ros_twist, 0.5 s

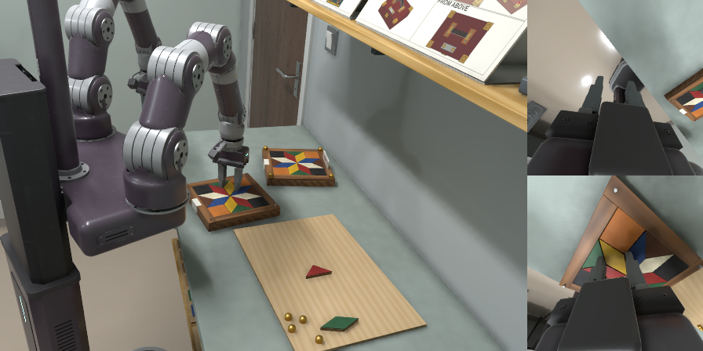R 402 40 44, 0 0 -100, 56 -83 0, 37. L 325 370 159, 1 0 -100, 30 -95 1, 42. Base. Camera -314 -972 756, 56 67 -48, 79 -61 6

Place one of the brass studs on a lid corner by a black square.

right_twist: {linear: {x: -0.014, y: -0.080, z: 0.055}, angular: {x: 0.00, y: 0.00, z: -0.20}}
right_gripper: {position: 0.029}
left_twist: {linear: {x: 0.000, y: 0.000, z: 0.000}, angular: {x: 0.00, y: 0.00, z: 0.00}}
left_gripper: {position: 0.042}
cmd_vel: {linear: {x: 0.000, y: 0.000}, angular: {z: 0.000}}
